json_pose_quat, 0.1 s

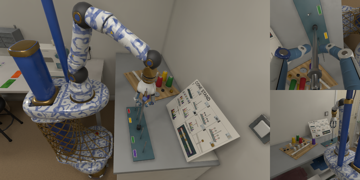R 425 -204 1105, 0 1 -100, -70 71 0, 21, tips 0 -19 147, 16 9 147, -16 9 147. Base. Camera 286 -667 1603, 13 74 -66, 99 -10 9
{"arm": {"position": [0.425, -0.204, 1.105], "rotation": [0.002, -0.379, 0.925, 0.002], "gripper": 0.021, "thumb": [0.000, -0.019, 0.147], "index": [0.016, 0.009, 0.147], "middle": [-0.016, 0.009, 0.147]}, "base": [0.000, 0.000, 0.000]}

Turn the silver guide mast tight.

{"arm": {"gripper": 0.019, "thumb": [0.000, -0.017, 0.147], "index": [0.014, 0.008, 0.147], "middle": [-0.014, 0.008, 0.147]}}
